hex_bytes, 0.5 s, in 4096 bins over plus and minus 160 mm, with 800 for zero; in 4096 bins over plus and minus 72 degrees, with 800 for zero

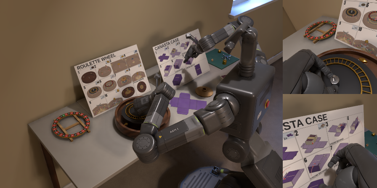R 273 841 1473, -46 89 10, 22 0 98, 24, tips 16 19 125, 15 74 126, 6 43 74, -10 40 66, -22 39 60. L -2 943 1123, -8 91 41, 98 1 18, 6, tips 15 -30 124, 16 -58 125, 7 -45 63, -10 -42 56, -22 -42 51. Base. Camera 1824, 0 60 80, 100 -1 0

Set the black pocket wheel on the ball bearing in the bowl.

7FE8007FF800800800BF38008008008008008008008008008008008008008008008148838D17F17FC831FFF800800800800800800800800800800800800800800800800800800
